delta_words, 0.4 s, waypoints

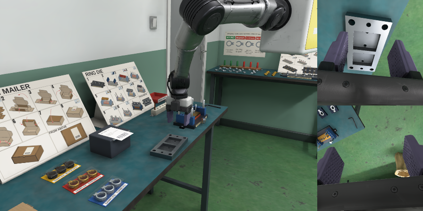R 318 -123 1689, 0 100 0, 73 0 68, 94. L 84 378 972, 0 100 0, 89 0 -46, 63. Base. Camera 1271, 0 31 95, 100 0 0

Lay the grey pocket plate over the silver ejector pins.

L left 36 down 34 near 69 ccw 2 open 30 B500500500
